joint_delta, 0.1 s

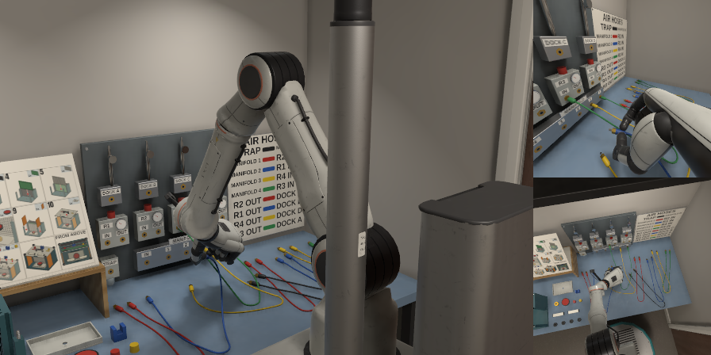R joints -3 29 118 97 -45 13, 692 -103 100, 56 0 -83, 9 -99 6, 0, tips 24 52 154, 26 78 157, 9 64 88, -14 61 79, -31 59 72. Torso joints 579. Base. Camera -507 652 689, 75 -61 -25, -63 -77 -1

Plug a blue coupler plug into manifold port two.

R507582381617432451500t502511495i502489494m500499501r500500500l501499500 B500500500
